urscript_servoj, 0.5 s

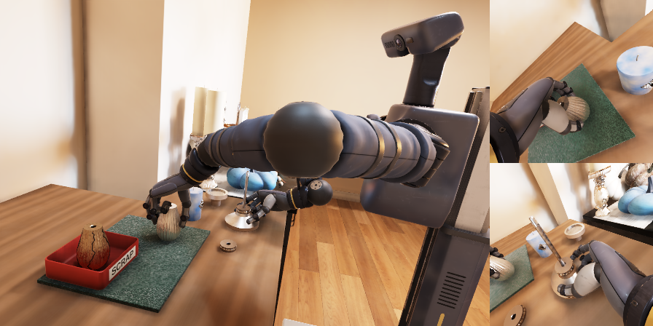R joints 83 -5 -119 116 -164 103 11, 428 124 28, 53 64 -56, 77 -63 0, 41, tips 18 8 125, 17 85 126, 6 44 67, -10 41 60, -22 40 54. L joints 108 64 -121 113 55 -57 73, 550 320 56, 0 0 -100, -98 -19 0, 50, tips 15 -12 125, 24 -77 125, 6 -77 126, -10 -40 66, -21 -39 60. Torso joints 598. Camera 154 874 397, 35 -90 -26, -91 -39 11
servoj([1.4484, -0.0815, -2.0847, 2.0224, -2.8638, 1.7946, 0.1863]) # right
rq_move(147) # right
set_thumb([0.018, 0.008, 0.125]) # right
set_index([0.017, 0.085, 0.126]) # right
set_middle([0.006, 0.044, 0.067]) # right
set_ring([-0.010, 0.041, 0.060]) # right
set_little([-0.022, 0.040, 0.054]) # right
servoj([1.8806, 1.1254, -2.1050, 1.9641, 0.9605, -0.9977, 1.2664]) # left
rq_move(123) # left
set_thumb([0.015, -0.012, 0.125]) # left
set_index([0.024, -0.077, 0.125]) # left
set_middle([0.006, -0.077, 0.126]) # left
set_ring([-0.010, -0.040, 0.066]) # left
set_little([-0.021, -0.039, 0.060]) # left
set_torso([0.598])

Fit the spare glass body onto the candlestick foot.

servoj([1.4432, -0.0804, -2.0885, 2.0147, -2.8588, 1.7835, 0.1844]) # right
rq_move(186) # right
set_thumb([0.014, 0.014, 0.124]) # right
set_index([0.015, 0.078, 0.126]) # right
set_little([-0.021, 0.040, 0.054]) # right
servoj([1.8799, 1.1235, -2.1051, 1.9604, 0.9629, -0.9962, 1.2643]) # left
rq_move(170) # left
set_thumb([0.016, -0.035, 0.121]) # left
set_index([0.023, -0.067, 0.124]) # left
set_middle([0.006, -0.067, 0.123]) # left
set_ring([-0.010, -0.040, 0.061]) # left
set_little([-0.021, -0.039, 0.055]) # left
